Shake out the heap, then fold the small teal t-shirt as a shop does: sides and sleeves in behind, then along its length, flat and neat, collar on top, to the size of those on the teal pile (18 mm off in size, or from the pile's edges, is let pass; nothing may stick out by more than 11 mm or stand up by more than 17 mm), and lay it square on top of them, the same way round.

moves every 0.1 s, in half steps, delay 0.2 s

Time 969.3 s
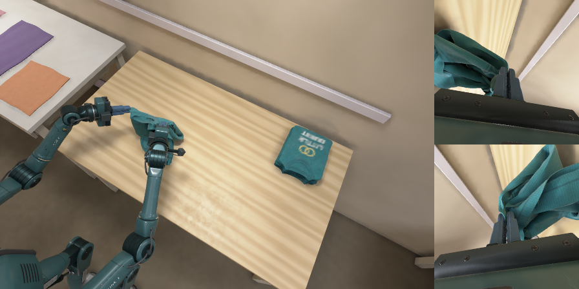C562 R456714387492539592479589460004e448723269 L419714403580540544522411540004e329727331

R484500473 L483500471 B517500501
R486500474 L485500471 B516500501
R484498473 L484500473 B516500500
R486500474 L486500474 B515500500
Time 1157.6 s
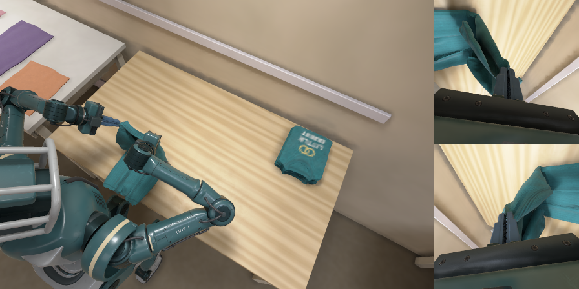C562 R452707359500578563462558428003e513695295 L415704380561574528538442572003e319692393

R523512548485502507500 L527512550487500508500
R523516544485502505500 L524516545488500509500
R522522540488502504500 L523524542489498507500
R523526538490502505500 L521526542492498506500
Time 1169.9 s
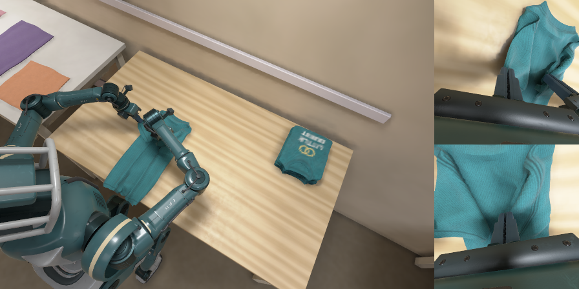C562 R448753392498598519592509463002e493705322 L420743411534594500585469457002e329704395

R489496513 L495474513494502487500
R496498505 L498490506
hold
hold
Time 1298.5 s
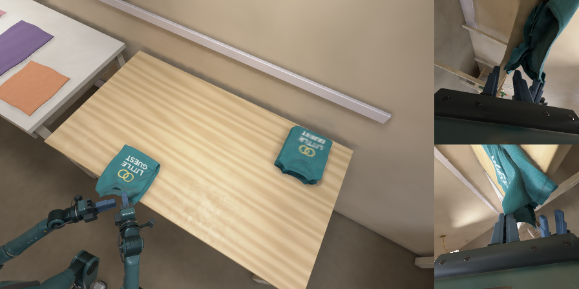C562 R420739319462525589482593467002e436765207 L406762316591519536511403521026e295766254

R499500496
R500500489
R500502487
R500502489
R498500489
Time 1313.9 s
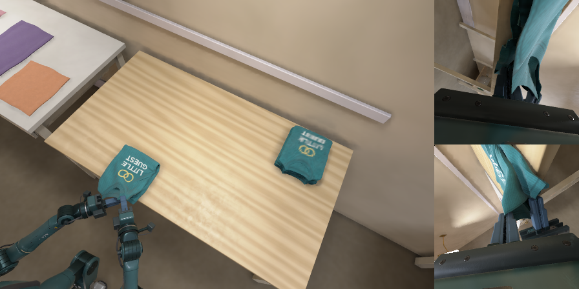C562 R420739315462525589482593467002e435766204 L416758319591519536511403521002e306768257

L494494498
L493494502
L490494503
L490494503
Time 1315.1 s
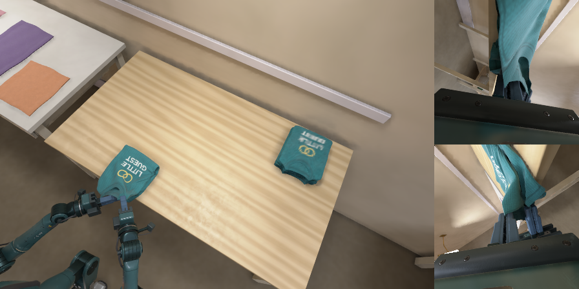C562 R420739315462525589482593467002e435766204 L412755320591519536511403521002e303767258

hold
L497504503
L495506507
L495508507
L495508507
L494508506
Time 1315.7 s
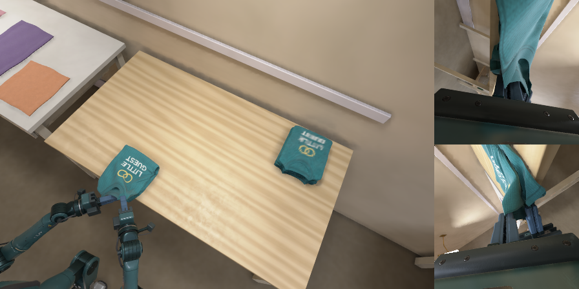C562 R420739315462525589482593467002e435766204 L411756321591519536511403521002e302767258

L494506506
L497504503
hold
hold
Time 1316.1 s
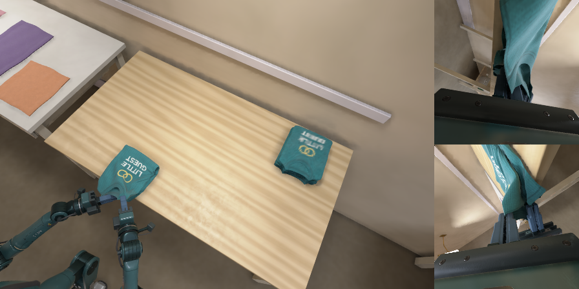C562 R420739315462525589482593467002e435766204 L410757322591519536511403521002e301766259

L500500500500500500512
hold
hold
L500498500
hold
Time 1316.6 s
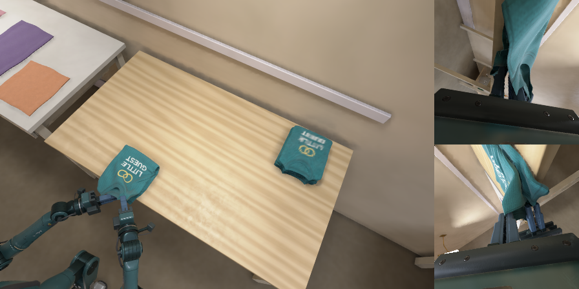C562 R420739315462525589482593467002e435766204 L410757322591519536511403521014e301766259

hold
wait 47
L502498501
hold
L499498502
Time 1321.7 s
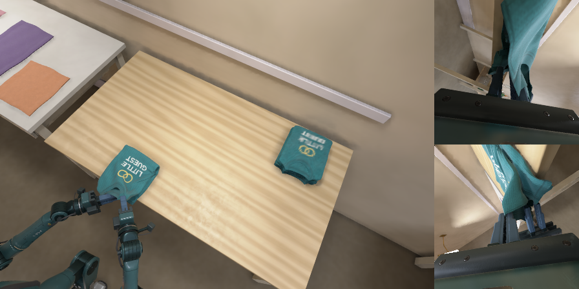C562 R420739315462525589482593467002e435766204 L410757322591519536511403521014e301766259

L499498502500500500506
L497500497
L494502494
L493502491
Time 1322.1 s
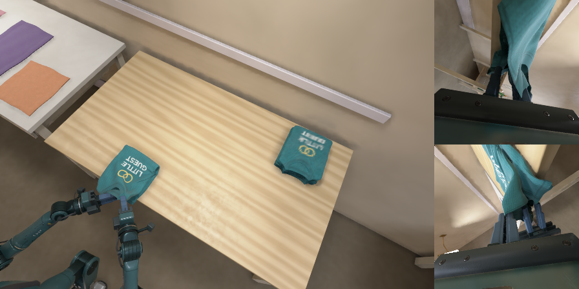C562 R420739315462525589482593467002e435766204 L410757322591519536511403521020e301766259

L493502491
L493504491
L490504492500500500504
L484504490
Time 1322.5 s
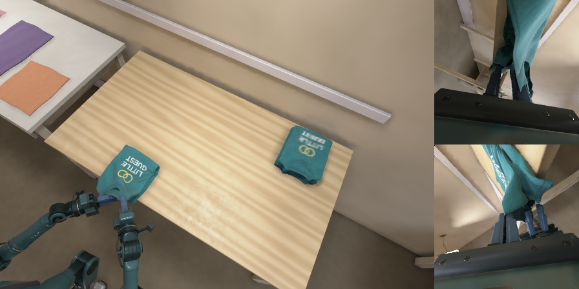C562 R420739315462525589482593467002e435766204 L408757320591519536511403521020e299766257

L479508486e470494494
L476512485
L476510485
L476510485
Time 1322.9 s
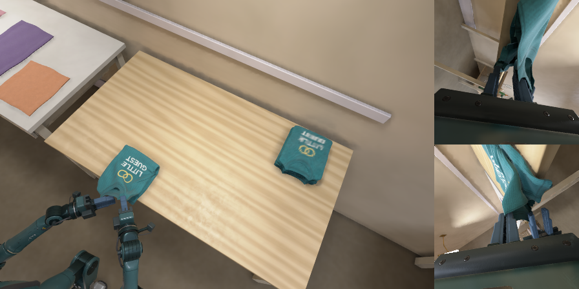C562 R420739315462525589482593467002e435766204 L404759317591519536511403521024e294765255

L475510487500500500536
L467508497494494504500
L458506506488488509500
L454506511487486512500
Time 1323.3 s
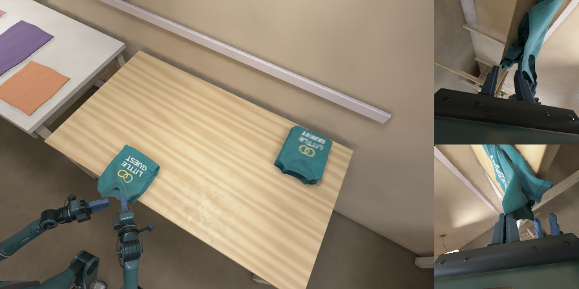C562 R420739315462525589482593467002e435766204 L398761315590520538512403523039e288764251

L451508512487484512500
L451506512487484512500e496500475
L456506512489486513500e495498483
L471504509493492508500
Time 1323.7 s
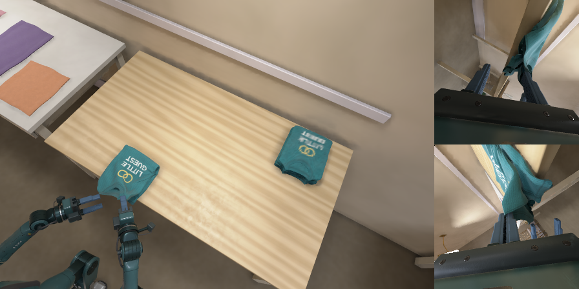C562 R420739315462525589482593467002e435766204 L388762317584532545517408534060e288764244

hold
hold
hold
R498510499498502499500 L500500500
R495518496498504499500
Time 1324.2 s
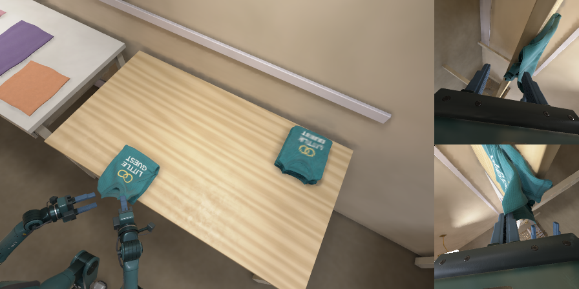C562 R420739315462525589482593467002e435766204 L384763319581536547519409538060e287764243

R493522495498506499500
R495522496497506497500
R495522496496506499500
R495520496496506499500
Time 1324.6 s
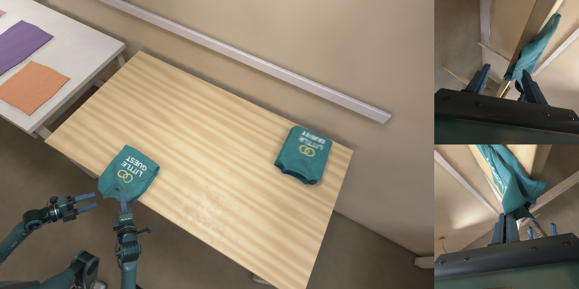C562 R419742315465526590482592466002e433767202 L384763319581536547519409537060e287764243

R495522496496506499500
R495522496
R496520499498504499500
R496516499499504497500
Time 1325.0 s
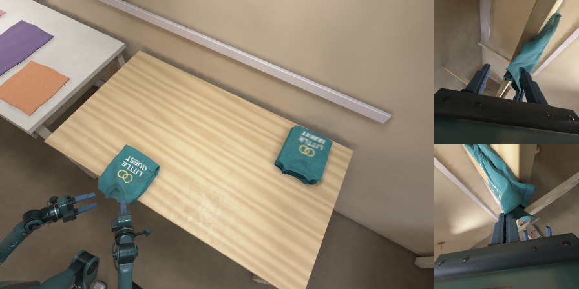C562 R418747314469529591481591464002e429768199 L384763319581536547519409537060e287764243

R498514499499504497500
R498514499
R498516499500504500500
R498516499
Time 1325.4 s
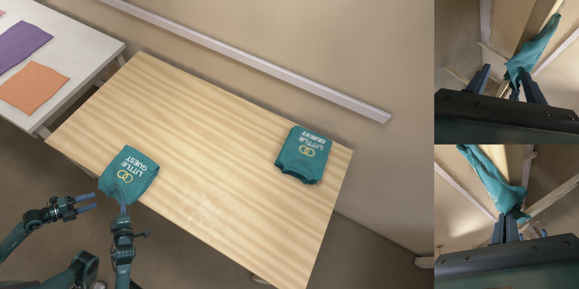C562 R417750314472530591481591464002e427768197 L384763319581536547519409537060e287764243

R497514501499504497500
R497514501
hold
hold
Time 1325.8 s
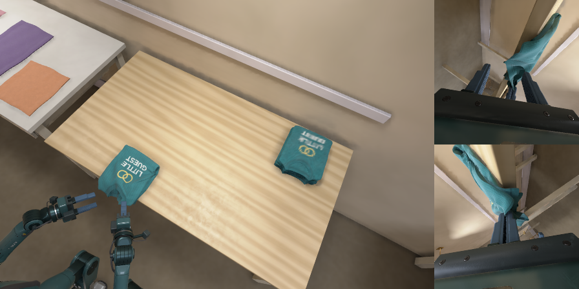C562 R417753314475531592481591464002e424769196 L384763319581536547519409537060e287764243

hold
L504500508500500500526
L507502515
L509502518
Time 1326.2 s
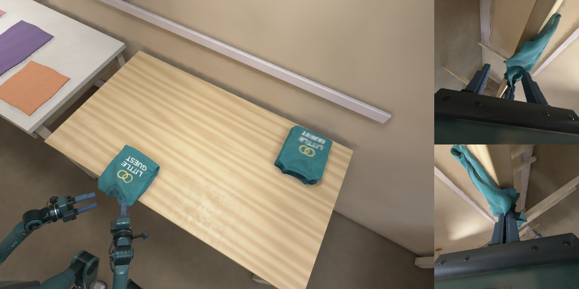C562 R416754314475531592482591464002e424769196 L384763319581536547519409537061e288764244

L509500516
L509502518
L510502519
L510500520
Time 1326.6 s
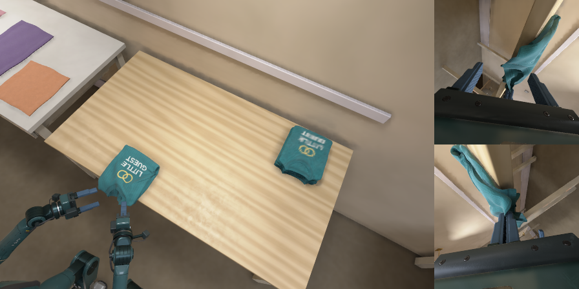C562 R416754314475531592482591464002e424769196 L386763322581536546519409537086e290765246

L511498523
L512498526
L513500524
L513500524
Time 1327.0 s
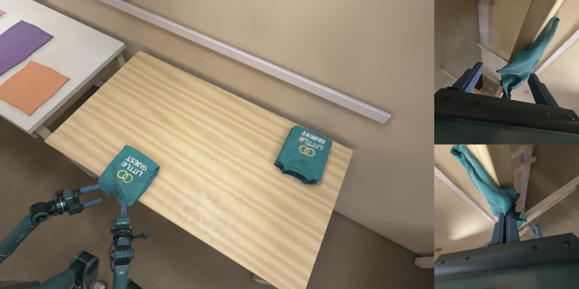C562 R416754314475531592482591464002e424769196 L388763327581536547519409537086e293766252

L513498524
L513498524e510500527
L512496521500500500466
R500500500 L504490512
